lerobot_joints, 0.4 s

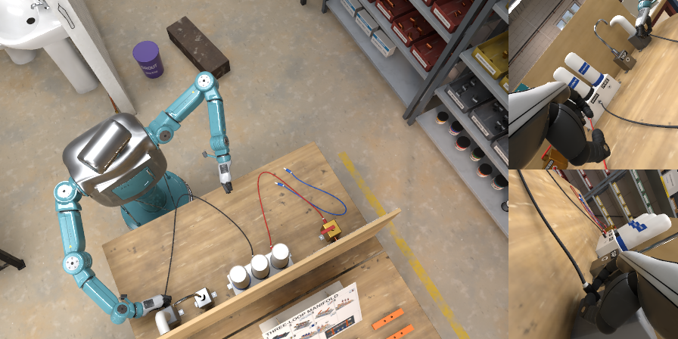R joints 89 30 -79 43 129 -58 -89, 702 -194 43, 28 20 -94, 17 95 26, 2, tips 19 35 106, 19 58 107, 7 45 62. L joints 38 110 -30 132 79 -20 17, 478 340 179, 36 -5 -93, -81 47 -34, 14, tips 18 -27 106, 17 -67 108, 6 -43 74. Torso joints 202. Base. Camera 1064 106 1897, -32 21 -93, 61 79 -3
{"right_j1.pos": 89.0, "right_j2.pos": 30.2, "right_j3.pos": -79.1, "right_j4.pos": 43.0, "right_j5.pos": 129.2, "right_j6.pos": -57.6, "right_j7.pos": -89.0, "right_grip.pos": 2, "right_thumb_x.pos": 19.0, "right_thumb_y.pos": 35.0, "right_thumb_z.pos": 106.0, "right_index_x.pos": 18.8, "right_index_y.pos": 58.1, "right_index_z.pos": 107.3, "right_middle_x.pos": 6.6, "right_middle_y.pos": 44.9, "right_middle_z.pos": 62.2, "left_j1.pos": 38.5, "left_j2.pos": 110.2, "left_j3.pos": -30.4, "left_j4.pos": 132.3, "left_j5.pos": 79.0, "left_j6.pos": -19.6, "left_j7.pos": 17.0, "left_grip.pos": 14, "left_thumb_x.pos": 17.7, "left_thumb_y.pos": -26.6, "left_thumb_z.pos": 105.9, "left_index_x.pos": 17.2, "left_index_y.pos": -67.2, "left_index_z.pos": 108.1, "left_middle_x.pos": 6.4, "left_middle_y.pos": -43.3, "left_middle_z.pos": 73.7, "t1.pos": 202.2, "forward.pos": 0.0, "left.pos": 0.0, "turn_left.pos": 0.0}

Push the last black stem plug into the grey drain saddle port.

{"right_j1.pos": 90.3, "right_j2.pos": 31.7, "right_j3.pos": -81.8, "right_j4.pos": 45.0, "right_j5.pos": 131.5, "right_j6.pos": -55.1, "right_j7.pos": -89.8, "right_grip.pos": 0, "right_thumb_x.pos": 19.0, "right_thumb_y.pos": 47.5, "right_thumb_z.pos": 99.5, "right_index_x.pos": 21.0, "right_index_y.pos": 46.7, "right_index_z.pos": 100.0, "right_middle_x.pos": 6.6, "right_middle_y.pos": 44.9, "right_middle_z.pos": 62.6, "left_j1.pos": 38.5, "left_j2.pos": 110.3, "left_j3.pos": -30.2, "left_j4.pos": 132.4, "left_j5.pos": 79.3, "left_j6.pos": -19.6, "left_j7.pos": 16.9, "left_grip.pos": 14, "left_thumb_x.pos": 17.5, "left_thumb_y.pos": -26.5, "left_thumb_z.pos": 106.4, "left_index_x.pos": 17.2, "left_index_y.pos": -66.6, "left_index_z.pos": 107.8, "left_middle_x.pos": 6.3, "left_middle_y.pos": -43.3, "left_middle_z.pos": 73.1, "t1.pos": 201.3, "forward.pos": 0.1, "left.pos": 0.0, "turn_left.pos": 0.0}
